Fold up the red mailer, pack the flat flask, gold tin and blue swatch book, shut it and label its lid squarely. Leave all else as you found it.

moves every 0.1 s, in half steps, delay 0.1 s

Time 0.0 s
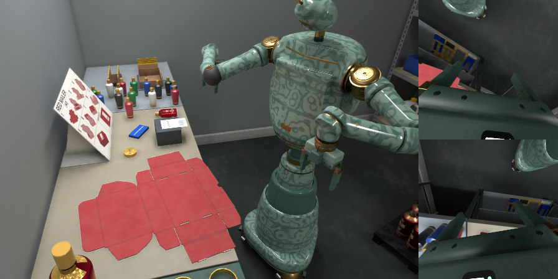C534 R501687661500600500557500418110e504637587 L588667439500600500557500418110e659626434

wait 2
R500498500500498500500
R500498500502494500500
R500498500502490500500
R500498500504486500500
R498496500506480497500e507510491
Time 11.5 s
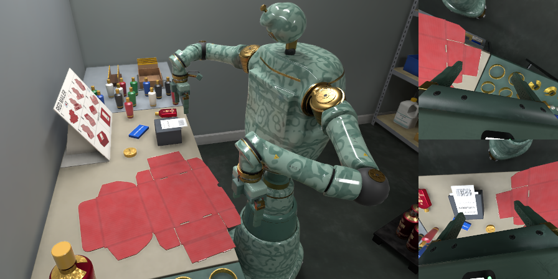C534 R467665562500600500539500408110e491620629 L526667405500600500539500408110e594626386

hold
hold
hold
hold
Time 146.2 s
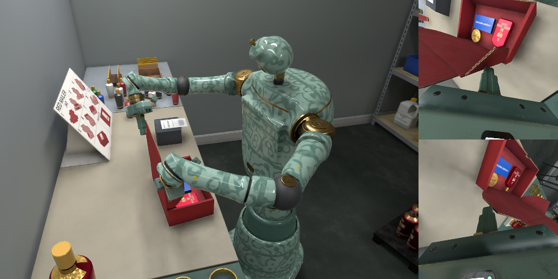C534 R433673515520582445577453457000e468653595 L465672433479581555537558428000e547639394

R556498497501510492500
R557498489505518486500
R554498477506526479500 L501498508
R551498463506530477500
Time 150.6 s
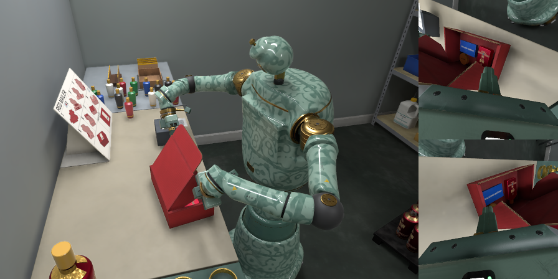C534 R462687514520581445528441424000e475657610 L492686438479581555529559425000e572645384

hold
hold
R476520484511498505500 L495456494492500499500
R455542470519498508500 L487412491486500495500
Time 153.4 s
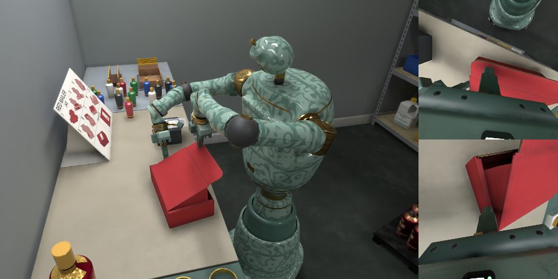C534 R454701506517588455532452418000e470662596 L491682502495599513537514408000e520618429

L521590508
L510592503
L498582498
L496570498498500498500
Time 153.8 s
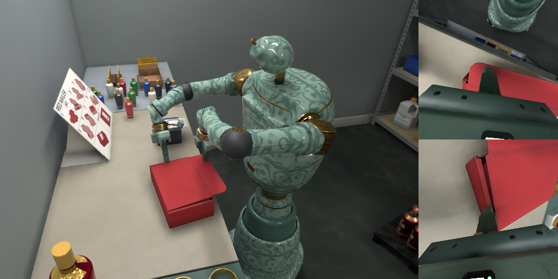C534 R454701506517588455532452418000e471661596 L495701504495599513537514408000e517629429

L508556501489500495500
L521544508481500492500
L517532507483500493500
L506526501
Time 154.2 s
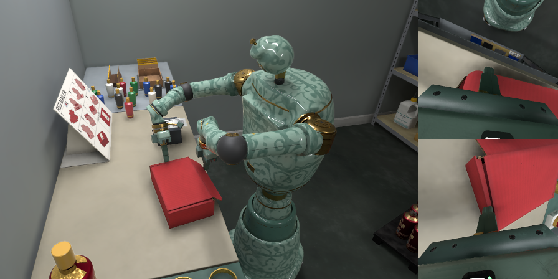C534 R454701506517588455532452418000e471661596 L497711505498600505537505407000e514632437

hold
hold
L496500498
hold
L496498498
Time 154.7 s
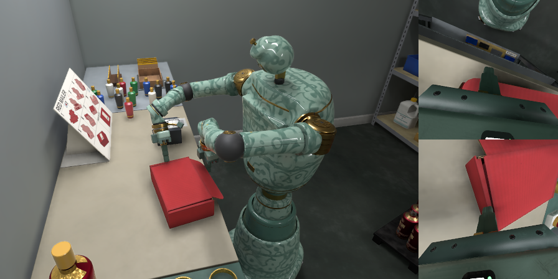C534 R454701506517588455532452418000e471661596 L498713505498600503537504407000e514633437

L489484495
L483468491
L479458488
L477454488
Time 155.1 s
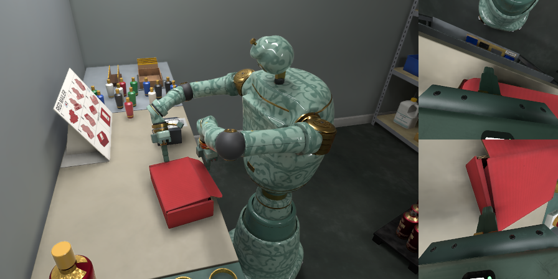C534 R453701506517588455532452418000e471661596 L496708504499600503537504407000e515630436

L473454488
L467454487
R504520502 L461462486
L459474486
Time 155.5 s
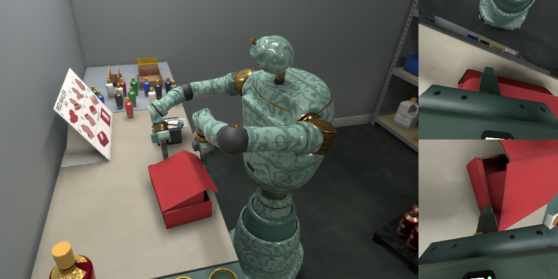C534 R453701506516588455531452418000e471661596 L491699501499600503537504407000e516625434

L456484484e500508496
L459496486
L473512490
L488520495
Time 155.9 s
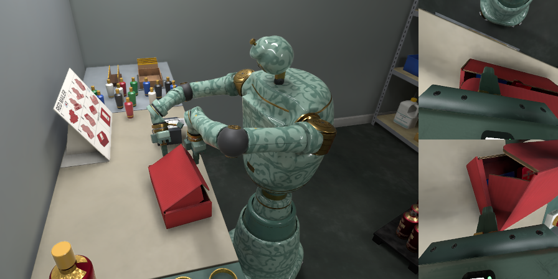C534 R453701506517588455531452418000e470662596 L484699499499600503537504407000e516627434

L496516498
hold
hold
hold
L504494498500504500500
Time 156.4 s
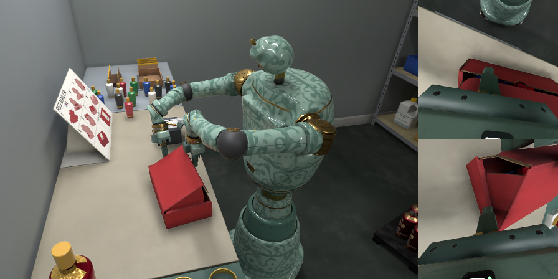C534 R453701506517588455531452418000e471662596 L484701499499600503537504407000e516628434

L508488497500506500500
L506484495
L498484496
L485490493
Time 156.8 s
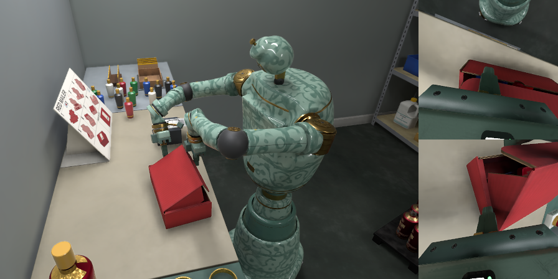C534 R453701506516588455532452418000e471662597 L486699498499600504534504406000e516626433

L475498490
L479512492
L489522495
L496518498
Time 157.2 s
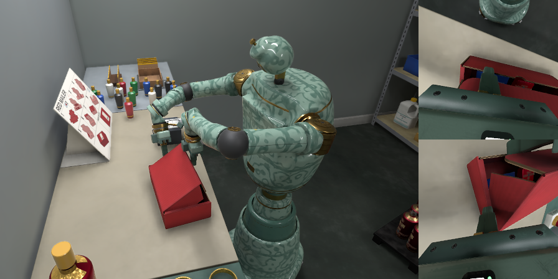C534 R453701506516588455532452418000e471662597 L482699497499600504534504406000e516628433

hold
hold
R492482501498502496500
R482442498489504493500
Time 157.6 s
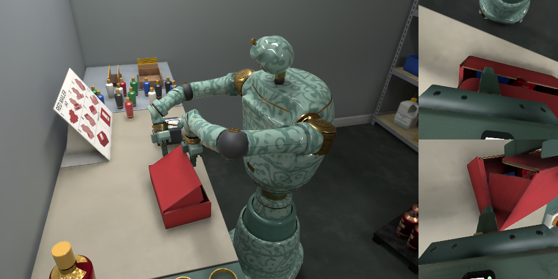C534 R453700506517587454531452418000e471661597 L482700497499600504534504406000e516628433

R473410492483504493500
R479410486485504493500
R497442462489502495500 L500510498
R515478440
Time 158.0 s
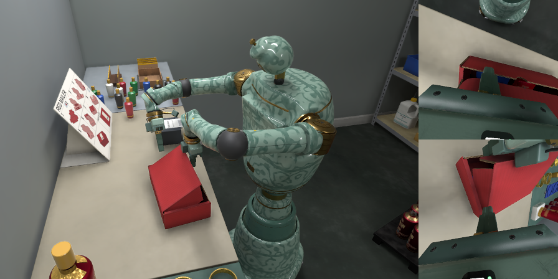C534 R449684502519581445526442423000e468656595 L482700497498600503534504406000e516628433

R529506443
R535516463e498518478
R535526485
R528530501
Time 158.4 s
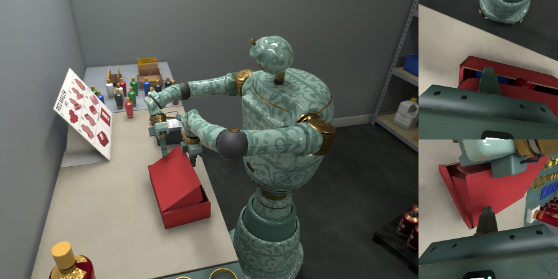C534 R456686494519581445526442423000e468659590 L482700497498600504534504406000e516628433

R521534508
R519540506
R510528503
hold
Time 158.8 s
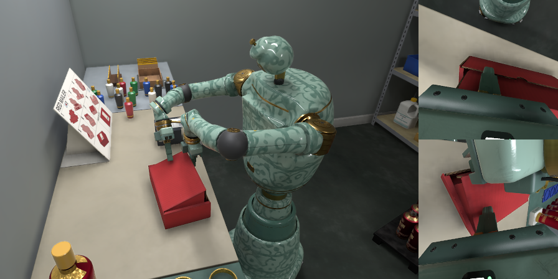C534 R459692495519581445526442423000e469662592 L482700497499600504534504406000e516628433

hold
hold
R502504500 L508502501
R504508502 L520492500502502500500
R504520502 L526476482512502505500
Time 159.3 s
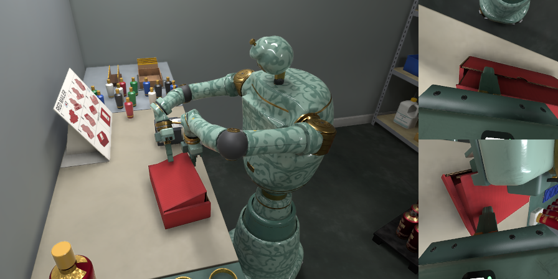C534 R460693495519581445526442423000e469662592 L483700497499600503534504406000e516628433

R506524503500500502500 L528462459525500510500
R507500507505496510500 L517464440529500509500
R506472518510492517500 L502474432529500509500
R501468534514488525500 L487484427525500508500
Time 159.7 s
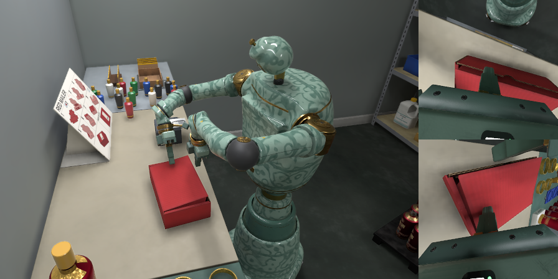C534 R461694496517583447530444423000e469661594 L487693488493598520533521408000e527630412

R500482548517486529500 L480492430521500506500
R501492554519486530500 L479512446521500506500
R499494554519486530500 L487532467519500506500
R497492555517484533500 L495536484512500505500
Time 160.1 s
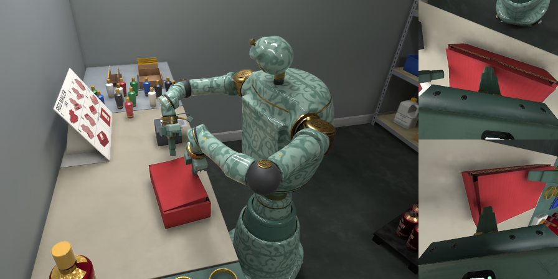C534 R461691506504591458547462421000e470655599 L484694476488593535531537413000e538639401

R497492555517484533500 L498530496
R497490555517486531500 L500526502
R499492552517488529500 L500526502
R499494532512492517500 L502518502
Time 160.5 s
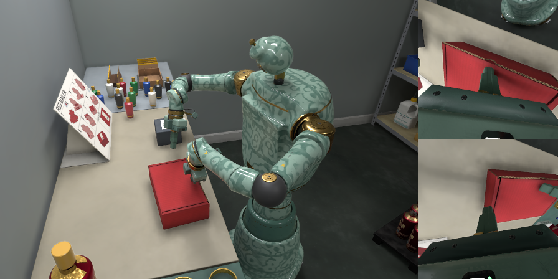C534 R460689517486594468562484424000e471651605 L483700475486591539530541414000e539643400

hold
R498500500502500500500
hold
hold
